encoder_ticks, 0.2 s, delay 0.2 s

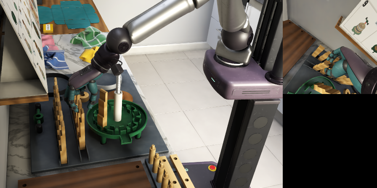R joints -44 44 -28 81 16 24 9, 646 264 179, 0 0 -100, 99 14 0, 27, tips 15 26 124, 23 67 126, 6 68 125, -10 40 66, -22 39 59. Torso joints 752. Base. Camera 630 1134 791, -16 -83 -54, -99 14 7
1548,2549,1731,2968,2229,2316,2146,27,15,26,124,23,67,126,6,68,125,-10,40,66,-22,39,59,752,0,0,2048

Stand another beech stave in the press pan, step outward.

1565,2580,1756,2972,2236,2276,2135,12,15,31,124,23,57,125,6,60,125,-10,40,67,-21,39,59,752,0,0,2048
